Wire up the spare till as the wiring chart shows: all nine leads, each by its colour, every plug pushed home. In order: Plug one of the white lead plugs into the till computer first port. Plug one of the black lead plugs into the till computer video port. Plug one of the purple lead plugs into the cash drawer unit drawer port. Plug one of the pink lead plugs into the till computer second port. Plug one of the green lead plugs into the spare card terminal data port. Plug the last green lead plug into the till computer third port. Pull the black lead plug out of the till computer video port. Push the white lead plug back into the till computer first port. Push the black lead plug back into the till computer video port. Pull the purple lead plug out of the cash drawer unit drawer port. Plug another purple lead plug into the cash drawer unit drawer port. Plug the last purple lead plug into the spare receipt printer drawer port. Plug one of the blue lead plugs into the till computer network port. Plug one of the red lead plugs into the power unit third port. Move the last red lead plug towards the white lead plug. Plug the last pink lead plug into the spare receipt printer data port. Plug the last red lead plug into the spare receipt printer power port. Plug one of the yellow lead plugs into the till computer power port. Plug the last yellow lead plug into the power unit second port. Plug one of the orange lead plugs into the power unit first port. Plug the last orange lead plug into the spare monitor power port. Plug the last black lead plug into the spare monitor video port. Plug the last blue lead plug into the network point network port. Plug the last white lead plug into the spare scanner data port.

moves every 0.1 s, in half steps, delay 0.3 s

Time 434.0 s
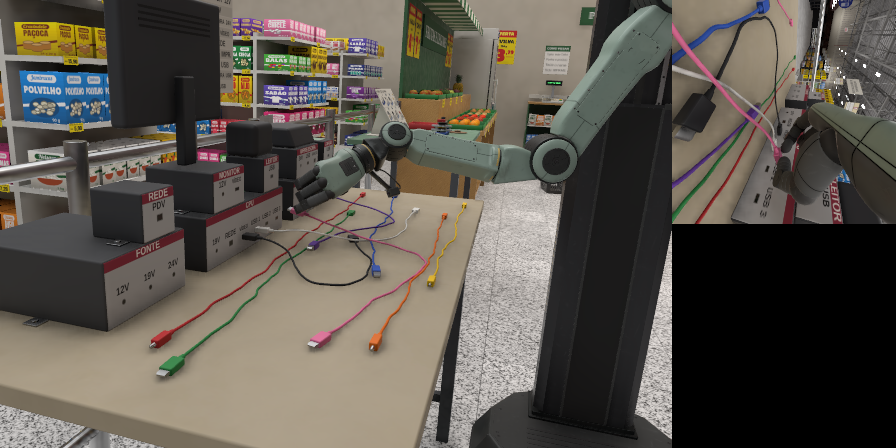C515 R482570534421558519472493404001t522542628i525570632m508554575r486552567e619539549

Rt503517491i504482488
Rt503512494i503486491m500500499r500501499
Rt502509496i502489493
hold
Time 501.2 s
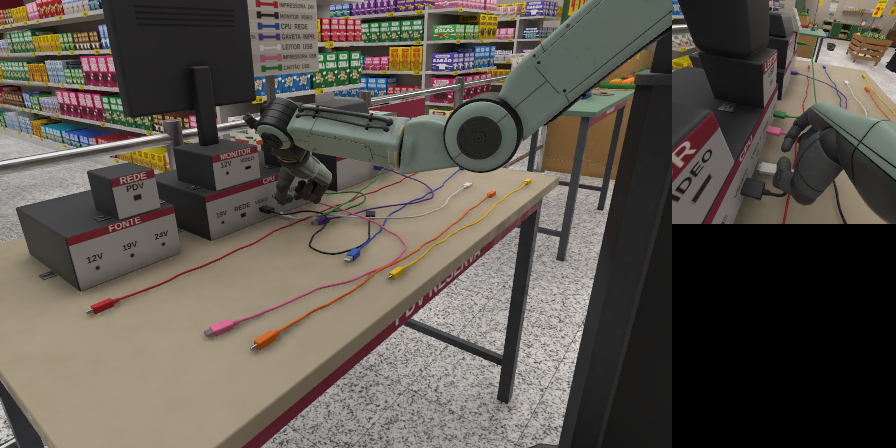C522 R474580485464588530573506568006t522538629i526574631m508552582r487550572e551531404

R456508477505498497500t501501500i500499499
R445520511505498497500i500499500
R452520525i500499500
R468514525t500501500i500499500
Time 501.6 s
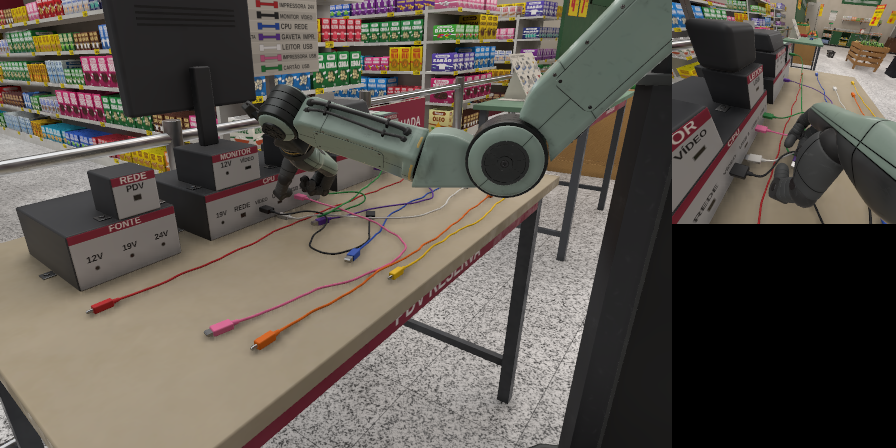C522 R475573473465587534572501570017t521531629i523582631m508552589r487549580e554536396

R485506514
Ri500499500
Rt500501500
hold
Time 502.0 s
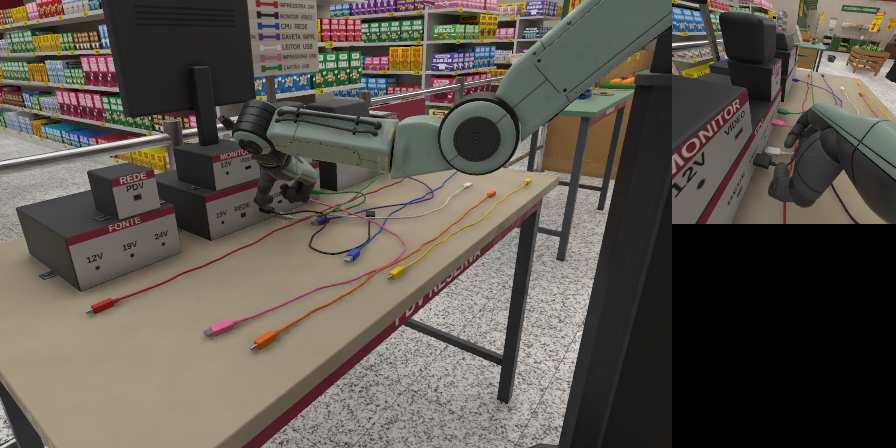C522 R465577477466587536571499570016t522532628i523581631m508552590r487549580e545528399

R499502503
R486510513
R477520520
R478526519
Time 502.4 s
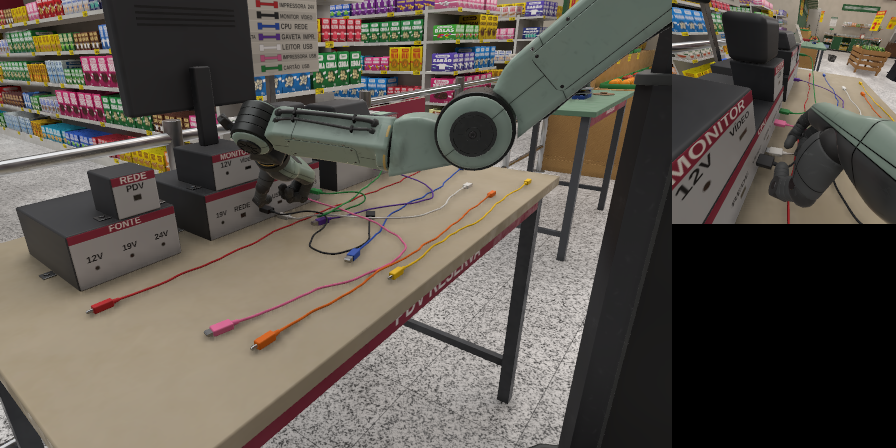C522 R465578477466587536571499570014t522533629i523580631m508552590r487549580e545527400

R485530514502498499500
R493526508
R496520502
R498510501
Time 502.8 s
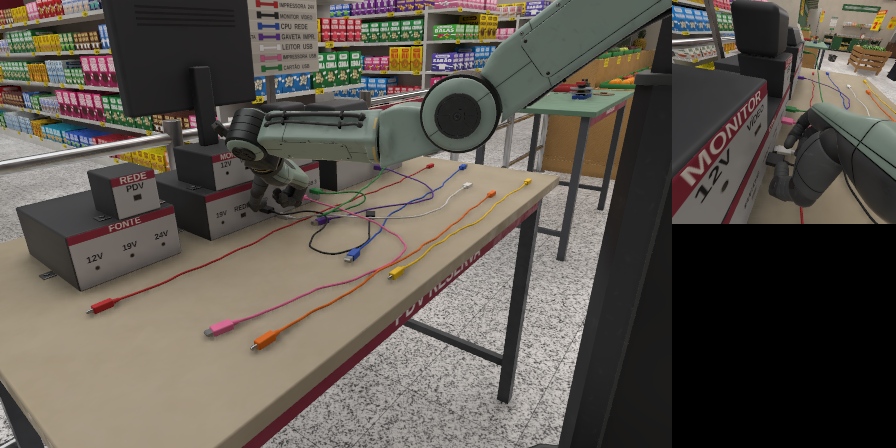C522 R461582480466587536571499570014t522533629i523580631m508552590r487549580e539521403

hold
hold
hold
R501500497498500501500t500503500i500496500
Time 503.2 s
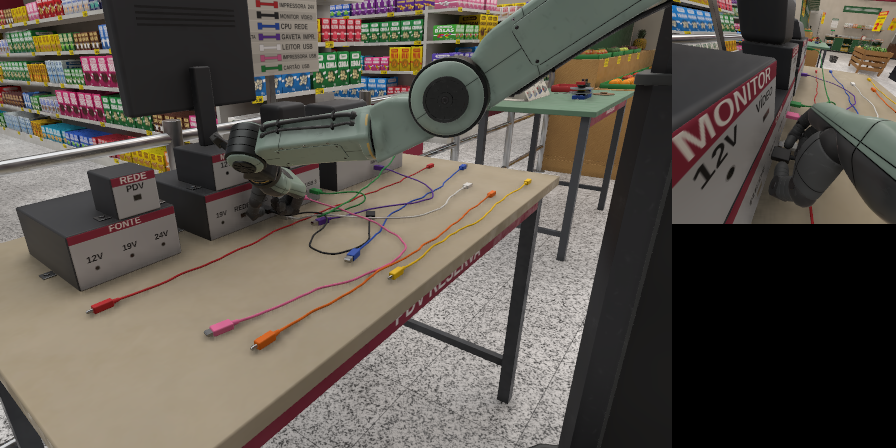C522 R460586482466587536570498571014t522533629i523580631m508552590r487549580e536517404

Rt500504500i501495500
Rt500504500i501495500
Rt500503500i501495500
Ri500499500
Rt500498500i500499499
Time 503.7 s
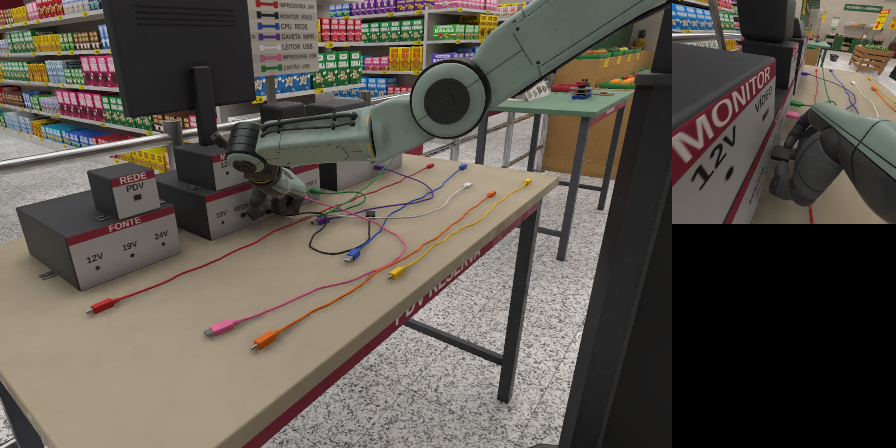C522 R460586481466587535570499571011t522535629i523577631m508552590r487549580e537518404

Rt500506497i501491496m500500498r500500498
Rt502514493i503483492m500499496r500500496
R499498498501502502500t502520490i504479488
R501498497t502520490m500500496r500500496
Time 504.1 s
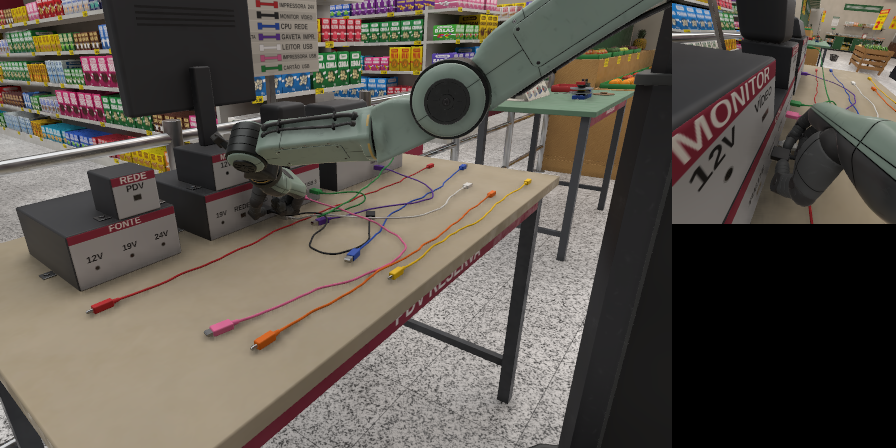C522 R460586481466587535570499571008t522536629i524575631m508552590r487549580e537518404

R504498494500500500500i504480488m500500496r500500497
R505498493t502520490i503479488m500500496r500500497
R509500491m500500496r500501497
R511500490t502521489m500500496r500501497
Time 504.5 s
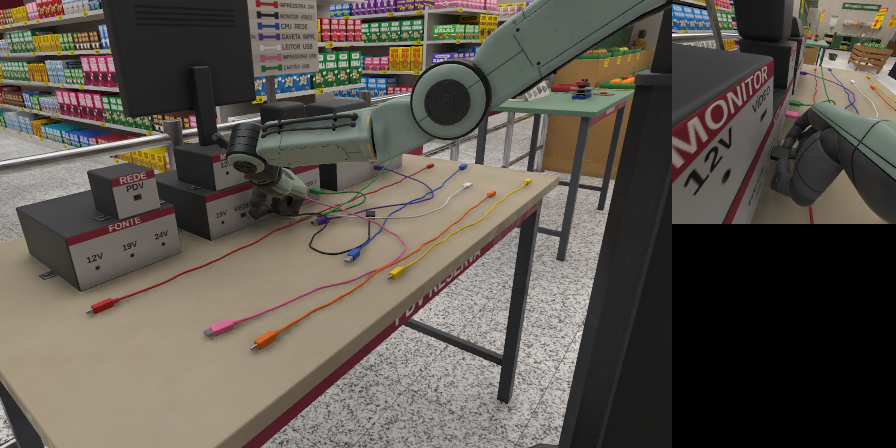C522 R460586481465587536571499570005t523539628i525572630m508552585r487549575e537518404

R511498490
R511500490i504478487m500501497r500501497
R511500490
R507498492
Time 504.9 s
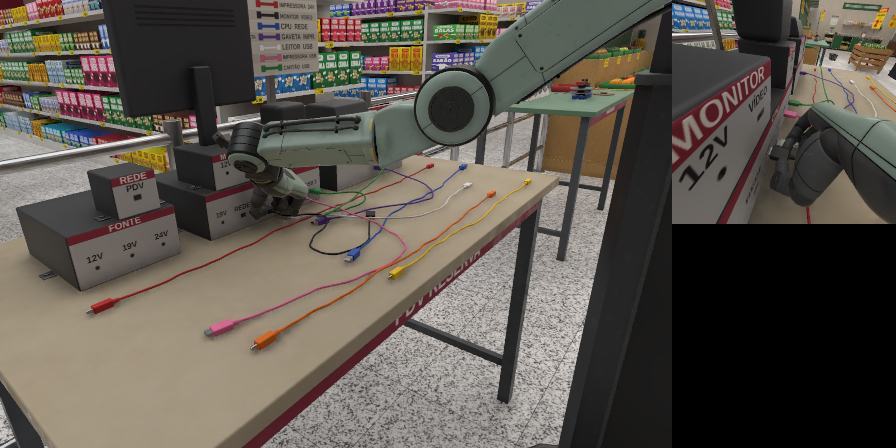C522 R461586481466587536571499571005t523538629i524572631m508552580r487550571e539520403

R506500495m500501498r500501498
R505500497
R505500497
R506500495500498500500
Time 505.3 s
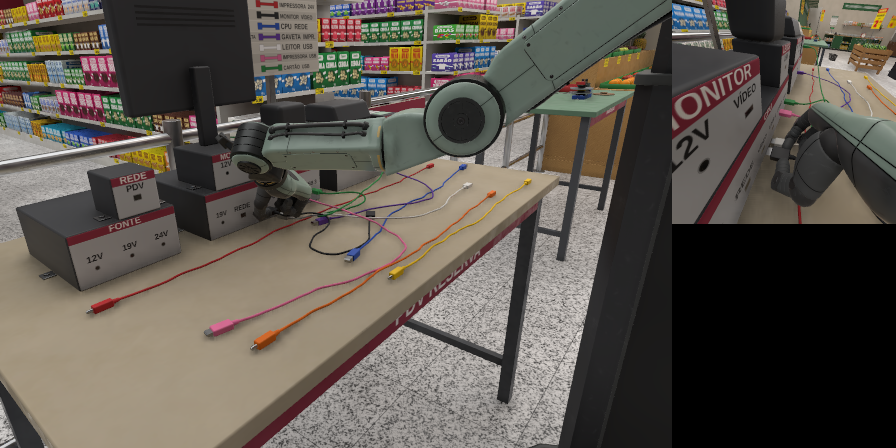C522 R463586478466587536571499571005t522538628i525572631m508553577r486551569e541523401

R506500495
R506500495
R506500495502500499500
hold
